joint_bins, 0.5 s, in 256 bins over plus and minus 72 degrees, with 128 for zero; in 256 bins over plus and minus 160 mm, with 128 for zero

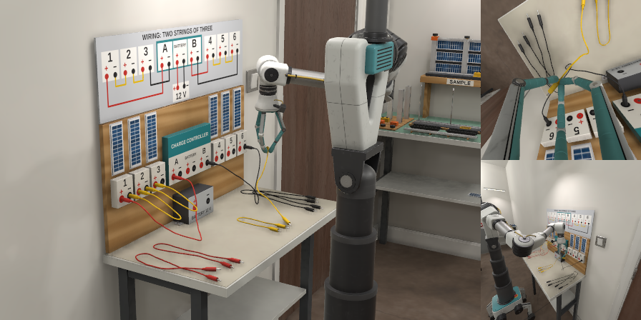R joints 30 62 -33 112 63 -99 -2, 502 -433 1001, 4 -6 -100, 80 60 0, 4, tips 0 -12 199, 2 3 198, -7 5 199. Torso joints 513. Base. Camera -625 1631 1631, 49 -83 -27, -86 -51 0

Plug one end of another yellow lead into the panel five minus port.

141 124 119 107 130 139 47 0 128 129 128 127 127 128 128 128 128 128 128 128 128
